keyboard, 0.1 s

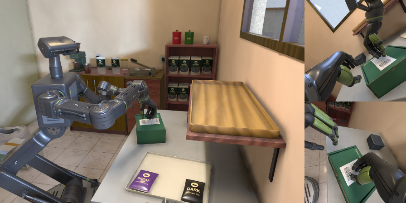R -42 514 1188, -21 98 6, 74 13 66, 13, tips 15 33 125, 21 60 125, 4 61 125, -12 62 122, -28 63 109. L -104 480 1296, 58 81 -4, -81 58 4, 31, tips 15 -23 124, 21 -70 125, 4 -70 125, -13 -70 121, -27 -72 109. Base. Camera 636, 0 34 94, 100 0 0

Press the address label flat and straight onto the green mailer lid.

R> a3 f6 s1 x1
